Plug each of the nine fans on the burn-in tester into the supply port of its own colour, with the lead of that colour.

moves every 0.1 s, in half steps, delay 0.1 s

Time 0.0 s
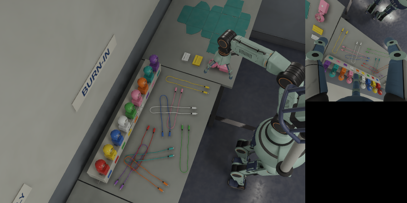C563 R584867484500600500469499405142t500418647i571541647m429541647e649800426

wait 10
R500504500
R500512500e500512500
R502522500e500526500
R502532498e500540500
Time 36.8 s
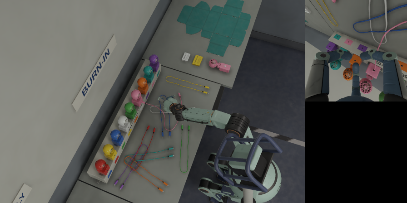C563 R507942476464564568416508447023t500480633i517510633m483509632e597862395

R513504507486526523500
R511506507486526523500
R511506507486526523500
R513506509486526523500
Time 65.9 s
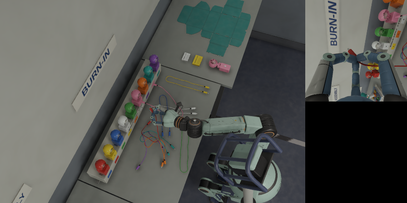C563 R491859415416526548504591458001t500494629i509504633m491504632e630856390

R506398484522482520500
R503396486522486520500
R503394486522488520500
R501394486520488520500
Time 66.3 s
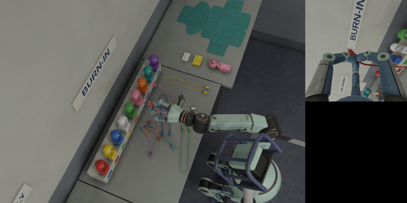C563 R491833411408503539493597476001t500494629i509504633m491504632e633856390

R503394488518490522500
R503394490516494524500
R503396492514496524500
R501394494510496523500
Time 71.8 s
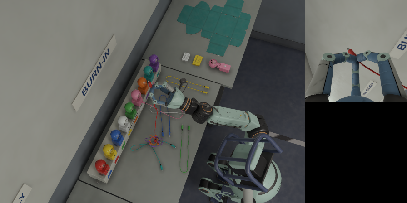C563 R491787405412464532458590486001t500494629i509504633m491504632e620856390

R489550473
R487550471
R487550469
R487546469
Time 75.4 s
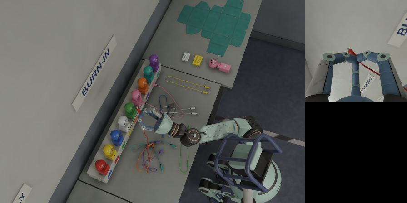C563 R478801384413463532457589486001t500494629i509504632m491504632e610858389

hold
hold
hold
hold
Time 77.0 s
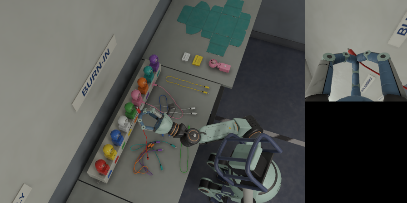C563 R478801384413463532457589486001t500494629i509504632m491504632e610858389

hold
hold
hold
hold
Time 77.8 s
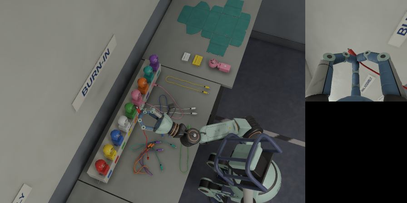C563 R478803384412465531460590486001t500494629i509504632m491504632e611858389

R486576499498498480500
R482594496500498476500
R481602494501498474500
R479604494501498472500
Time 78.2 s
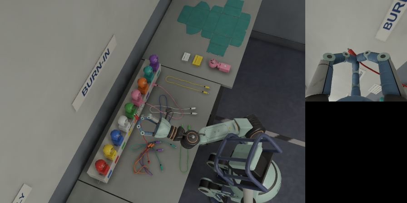C563 R474826383406483530477596485001t500494629i509504632m491504632e613857390

R478604496501500474500
R478606496501500474500
R478604496501500474500
R478608496499500474500
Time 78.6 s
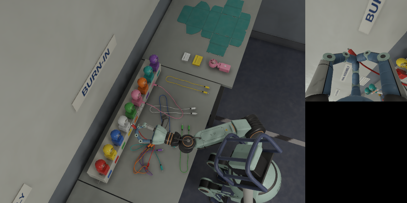C563 R469849382404500529496599486001t500494629i509504632m491504632e613857389

R478608496499500474500
R478604496500500476500
R478602496500502476500
R478604496500502476500
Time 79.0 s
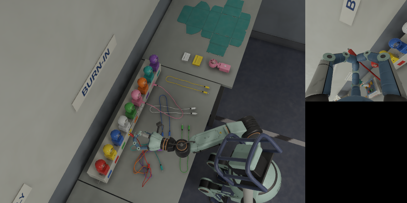C563 R465869381406515530511598486001t500494629i509504632m491504632e608858388

R476606496498500476500
R478606496498500478500
R478604496500502478500
R476606496498502478500
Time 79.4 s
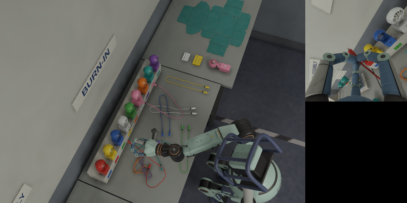C563 R461893381410531531528595486001t500494629i509504633m491504632e600860386

R474606497498502478500
R476602498498502478500
R476604496498502480500
R476606496498502480500
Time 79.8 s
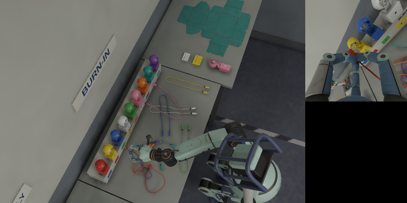C563 R456917380417545531542589484001t500494629i509504633m491504632e589865383

R476604498498504480500
R474606499496504481500
R474606499496504483500
R474604499496504483500
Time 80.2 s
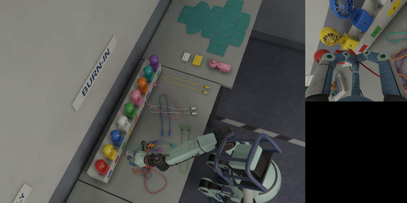C563 R450940380424557532554582480001t500494629i509504633m491504632e576872380

R472604499496504483500
R472596501495504485500
R474580503495504489500
R479554504495504493500
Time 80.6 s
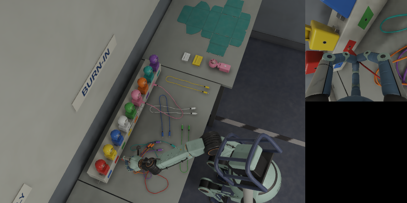C563 R444962380433566533562575475001t500494629i509504633m491504632e564882378

R488528503
R496508500
hold
hold
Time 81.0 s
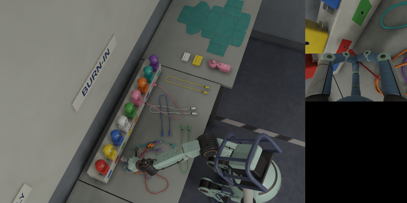C563 R443964380434567532562574474001t500494629i509504633m491504632e562884377

hold
hold
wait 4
R492496501498500500500
R484492502496500500500
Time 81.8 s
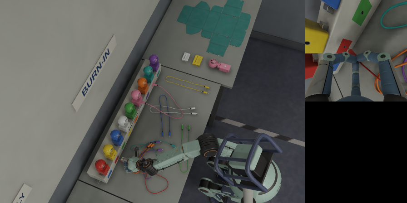C563 R443964380433567532562574474001t500494629i509504633m491504632e561884377

R484496502
R488502499
R490506499
R490506499
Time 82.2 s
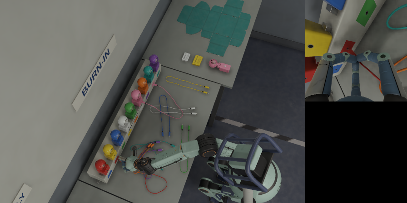C563 R440964380434568531562573473001t500494629i509504633m491504632e559886377

R492504501
R494500503
R491496505
R489498507
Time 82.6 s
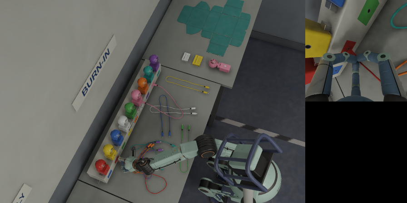C563 R438964380434568531562573473001t500494629i508504632m491504632e558888377

R487500507
R487500507
R485500509
R483500508
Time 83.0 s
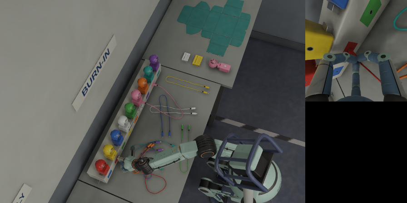C563 R437964381434568531562573473001t500495629i508505632m491505632e558888377

R485502509
R491502505
R496502504
R500502502
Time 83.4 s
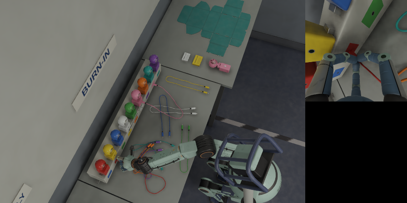C563 R436964381434568531562573473001t500495629i508505632m491505632e557889377

R504502498
R508502497
hold
R502500500t500506497m513494490
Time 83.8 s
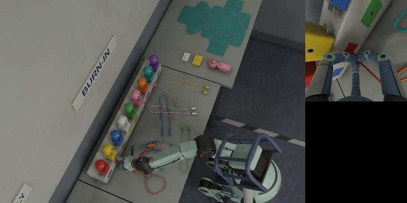C563 R437964381433568531562573473001t500494629i508504633m491504633e558888377

R500500500
Rt500505498i489495492m511495492
Rt500503499i490495493m510496493
hold
hold
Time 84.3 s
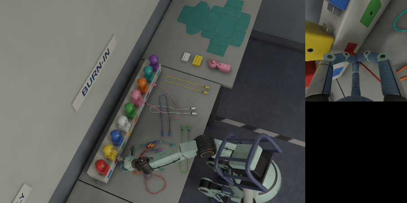C563 R437964381433568531562573473001t500494630i508504633m491504633e558888377

Rt500499500i494498495m506498495
Rt500492502i502502498m498503498
Rt500487503i508505500m493506500
Ri509507500m492507500
Rt500492502
Rt500497500i504503500m497502500
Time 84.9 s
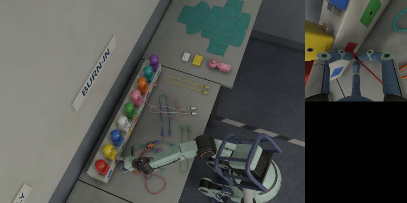C563 R437964381434568531562573473021t500481633i516509632m484510632e558888377

hold
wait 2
R504498498i500499500
R519488492
R536476486498502500500
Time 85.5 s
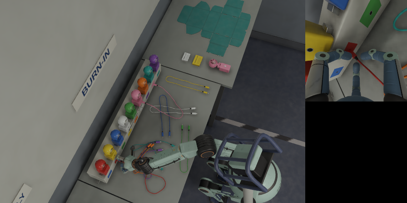C563 R439963380434568531562573473024t500480632i517510632m483510632e559886377

R543474488492512495500
R544484498487524491500
R544492506485530488500
R547492513485532486500
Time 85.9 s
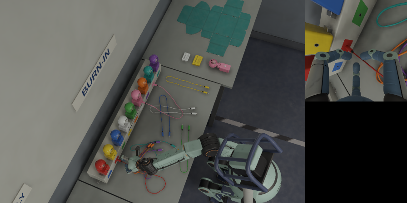C563 R448959379440573534561569461024t500480632i517509632m483510632e564881377

R549492517484530484500
R548494519484530484500
R548496521485530484500
R548496521485530484500
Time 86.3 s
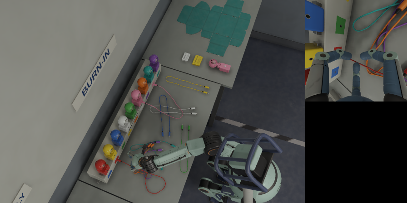C563 R460958384459583537555555437024t500480632i517509632m483510632e567879378

R546496521484528484500
R546496523484528482500
R548498525484528482500
R548500525484528482500
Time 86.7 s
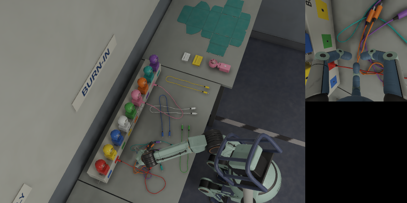C563 R471957389477592533546540421024t500480632i517509632m483510632e569878381

R548500525484528482500
R544498525482528480500
R544500525482528480500
R544502525482526482500
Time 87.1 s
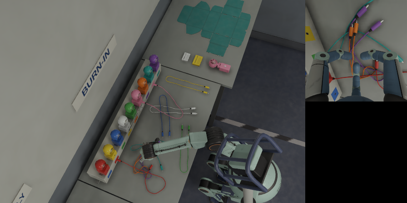C563 R480957393494597525534525409024t500480632i517509632m483510632e569878385

R544502525482526482500
R544502527482526480500
R544504527482524480500
R542504526482524480500
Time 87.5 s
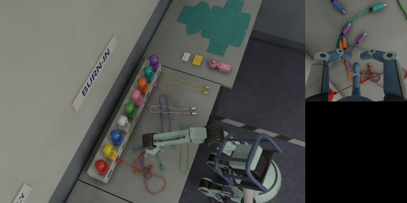C563 R490958398511599511518509402024t500480632i517509632m483510632e569878389

R542504524480526480500
R540506524480524480500
R540508526480524480500
R538508524480524480500
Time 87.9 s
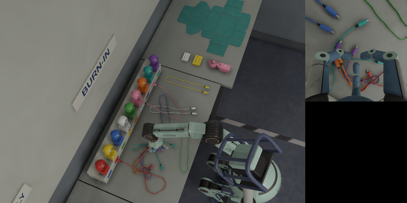C563 R501959404527596491498491400024t500480632i517509632m483510632e568880395

R538508524478522480500
R536510524478522482500
R534514522478522482500
R532518521478520480500
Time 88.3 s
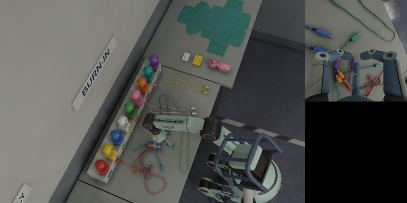C563 R509961408537588470479477405024t500480632i517509632m483510632e566883402

R528524519482516480500
R523528514487512485500
R513520507493506491500
R504506502496502498500
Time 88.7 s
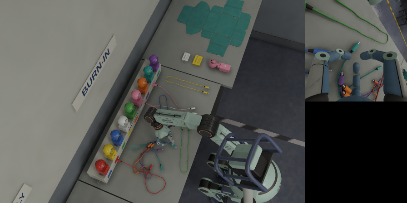C563 R514966411542580458467470410024t500480632i517509632m483510632e564888407

hold
hold
hold
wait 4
R508512497
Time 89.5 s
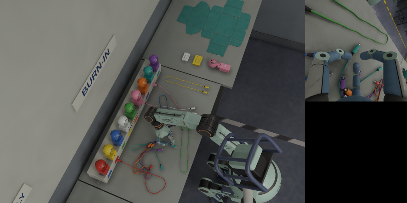C563 R514966411543580457467469411024t500480632i517509632m483510632e564888407

R515524491502500500500
R513524491
R507518493t500505500i496498500m504497500
R502514496
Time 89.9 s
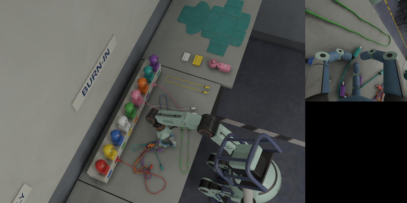C563 R516970409543580458467470411022t500481632i517509632m484510632e564887406

R500512500
R500508500t500504500i496498500m504498500
Rt500504500i496498500m504497500
Ri496498500
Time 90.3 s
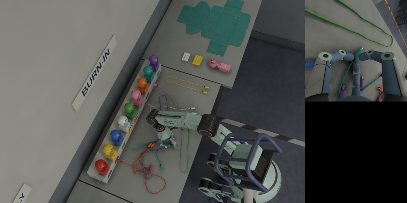C563 R516971409542580458467471410011t500487632i512507632m489507632e564887406

Rt500504500i496498500m503497500
R500504498t500499500i500501500m503497500
Rt500501499i497498498m502498498
R500502498t500503498i495497497m504496496
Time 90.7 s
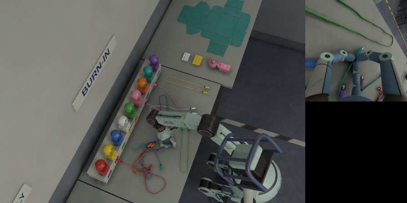C563 R516972409542580458467470410008t500488632i511506632m491506633e564887406

hold
R500496500m504497497
R500490500i497498499
R500484500t500504498i497498499m505497496
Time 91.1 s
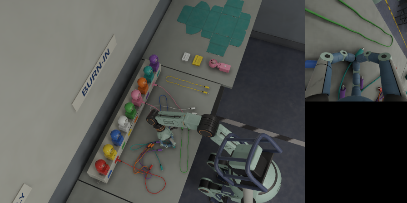C563 R516971409543580458467470410003t500489632i507504630m492506632e564887406

R500478500t500505498i497498499m506496496
R500474500t500505497i497498498m506495495
R500472498i497499499m506495496
R500476500t500506497i496498498m507494495
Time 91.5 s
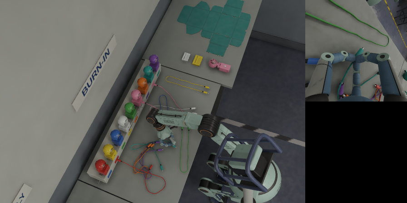C563 R516966409542580458467470411002t500490632i506503630m492506632e566885405

R500484500t500506496i495497497m509494494
R500492500t500507496m509494493
Rm509493493
Ri494497497
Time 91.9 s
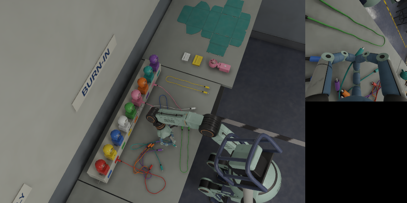C563 R516963409542580458467470411001t500490633i506503630m492506633e566884405

hold
hold
hold
R500470500503504506500
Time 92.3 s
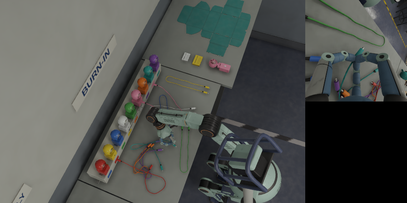C563 R516963409542580458467470411001t500490633i505503630m492506633e566885405

R500440500507508515500
R502430502508514519500
R500432504508522521500
R498436504506528521500
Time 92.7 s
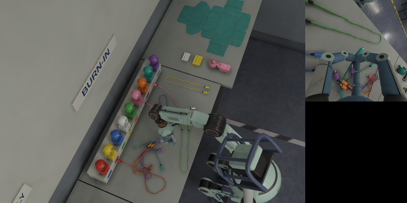C563 R516950410527587458461470413001t500490633i505503630m492506633e577875402

R498438502506530521500
R498442504506530521500
R498442504504530521500
R498444504504530521500
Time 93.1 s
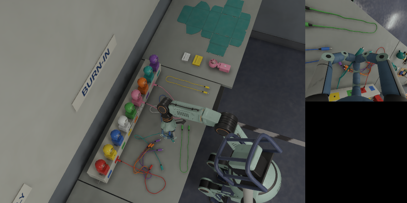C563 R514938410507591458449467421001t500490633i505503630m492506633e589866398

R498446504504530521500
R496448504502530518500
R496448504500532518500
R496450504500532520500
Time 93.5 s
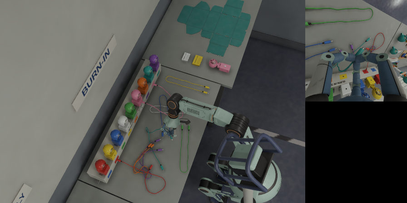C563 R513926411484591461437461433001t500490633i505503630m492506633e600861393

R496448504500530520500
R496446504498530520500
R494448503496530520500
R496448504496530520500
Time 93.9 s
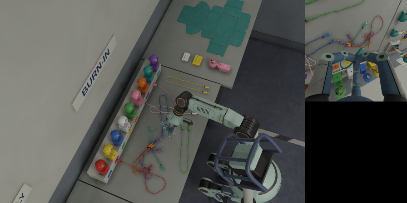C563 R511915412462586467430450450001t500490633i505503630m492506633e611858387

R496448504494530519500
R494448503494530519500
R493446505492530519500
R494446503492528521500
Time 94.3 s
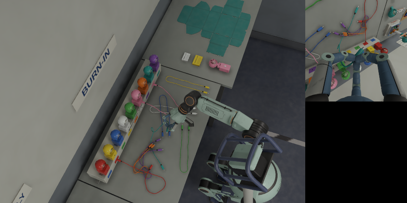C563 R509902414441577475429436471001t500490633i505503630m492506633e619856381

R494446503490528521500
R494444503490528521500
R493442505488528523500
R494442503486526523500
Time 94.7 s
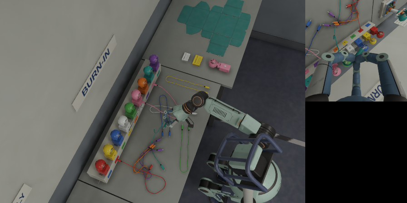C563 R507889415425565483436424492001t500490633i505503630m492506633e626855376

R494442503486526523500
R493440505486524523500
R494440503484522522500
R491438505482522522500t500509494i493496495m511493491
